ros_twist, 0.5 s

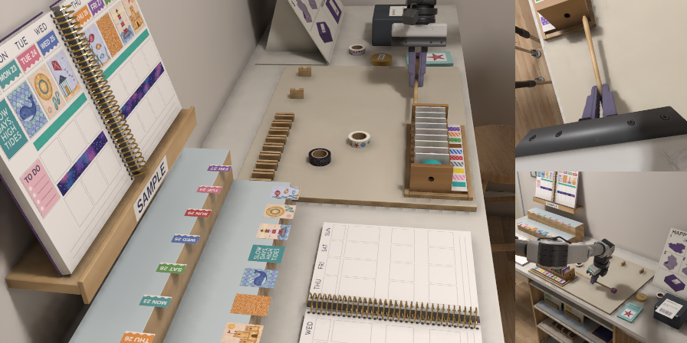R 636 -167 55, -5 34 -94, 99 16 0, 7. Camera 442 1105 647, 35 -77 -53, -93 -37 -8

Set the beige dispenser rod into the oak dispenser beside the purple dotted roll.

twist: {linear: {x: -0.050, y: 0.025, z: -0.009}, angular: {x: 0.01, y: 0.01, z: 0.01}}
gripper: {position: 0.000}
